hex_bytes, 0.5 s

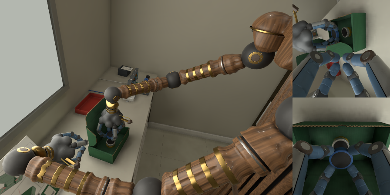R -126 742 689, -4 100 2, -89 -3 -46, 49, tips 0 -35 177, 35 -1 177, 0 34 178, -34 -1 178. L -233 651 517, 36 57 74, 42 60 -68, 16, tips 0 18 179, 17 0 179, 0 -17 178, -17 0 179. Base. Camera 846, 6 56 83, 99 -12 0

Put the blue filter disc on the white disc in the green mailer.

80A7E6A6A800800800D28800800800800800800800800800800800800800800800800800800EB8800800800800800800800800800800800800800800800
